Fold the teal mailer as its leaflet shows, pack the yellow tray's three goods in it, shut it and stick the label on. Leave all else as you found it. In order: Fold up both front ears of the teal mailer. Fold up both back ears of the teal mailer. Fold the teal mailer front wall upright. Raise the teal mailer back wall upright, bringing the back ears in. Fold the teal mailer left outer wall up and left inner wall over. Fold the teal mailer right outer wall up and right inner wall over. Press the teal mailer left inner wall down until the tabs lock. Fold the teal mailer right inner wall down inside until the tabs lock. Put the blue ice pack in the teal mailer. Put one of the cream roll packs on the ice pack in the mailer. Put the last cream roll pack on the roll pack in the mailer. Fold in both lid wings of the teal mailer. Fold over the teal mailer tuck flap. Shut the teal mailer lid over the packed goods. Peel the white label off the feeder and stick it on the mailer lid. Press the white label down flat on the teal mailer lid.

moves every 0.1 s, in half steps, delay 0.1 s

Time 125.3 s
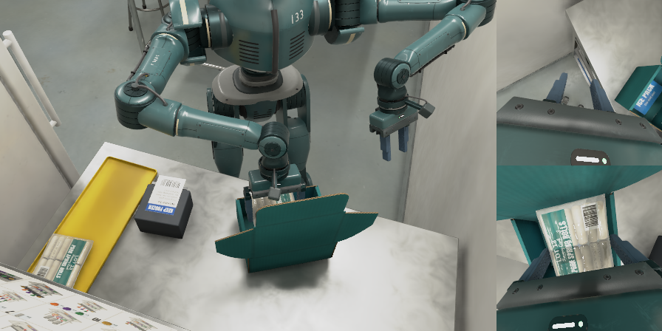C553 R518719373503597474402499481110e444655404 L591706408521591465415500448044e636644475

hold
R498500499
hold
hold
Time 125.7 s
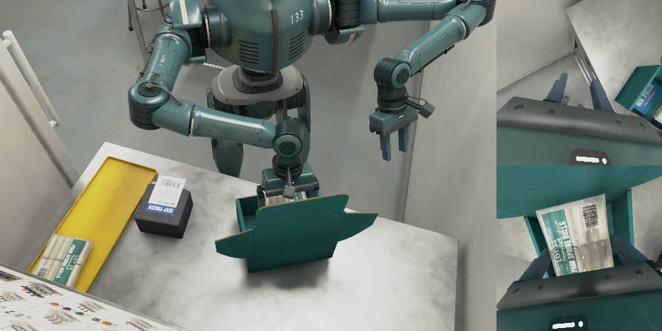C553 R521719373504596474402499481110e446655404 L591706408521591465415500448044e636644475

hold
R499498502
R499514502
R502544501
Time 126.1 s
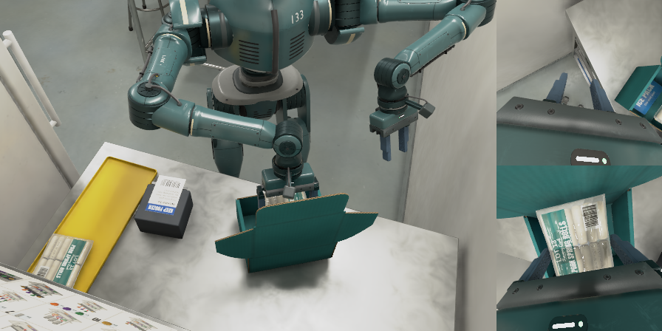C553 R521720373504596474402499481110e446656404 L591706408521591465415500448044e637644475

R502574501
R502592501
R500584500
R500558500
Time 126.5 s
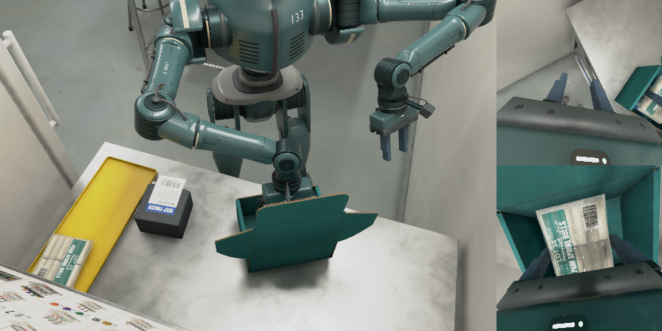C553 R521738374504597474402499481110e448665403 L591706408521591465415500448044e637644475

R500534500501500496500
R500528500501500491500
R498522499502500487500
R499526502504500483500
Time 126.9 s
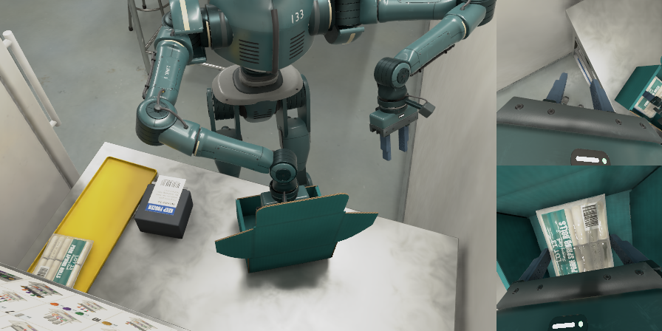C553 R521743374509596474402504481110e446669404 L591705408521591465415500448044e637644475

R499530502507500483500
R499534504507500483500
R500536503507498483500
R500536503509498484500
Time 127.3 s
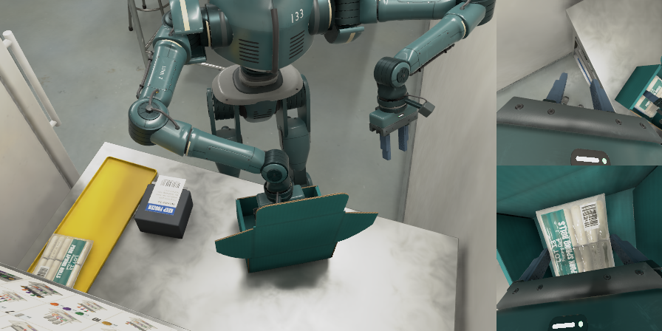C553 R521743374517595474403512481110e442670404 L591705408521591465415500448044e637644475

R502534501509498484500
R500530500509500487500
R499526502509500487500
R499522502508498489500
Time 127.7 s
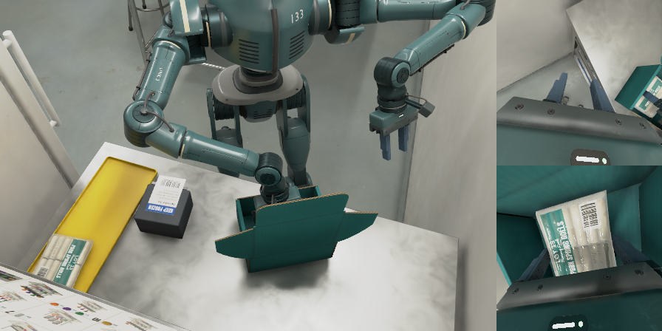C553 R521746374523594477404519482110e439673405 L591706408521591465415500448044e637645475

hold
hold
hold
R499496502
